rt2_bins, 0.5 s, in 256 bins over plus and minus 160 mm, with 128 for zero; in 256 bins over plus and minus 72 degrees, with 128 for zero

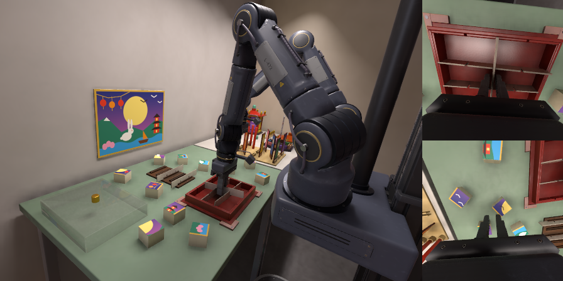R 440 -131 119, 0 1 -100, 0 100 1, 14. L 352 116 29, 0 0 -100, -6 100 0, 13. Base. Camera 27 704 404, 53 -80 -27, -81 -58 10

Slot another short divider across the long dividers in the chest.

0 128 128 128 128 128 128 222 129 129 141 128 128 126 222 128 128 128
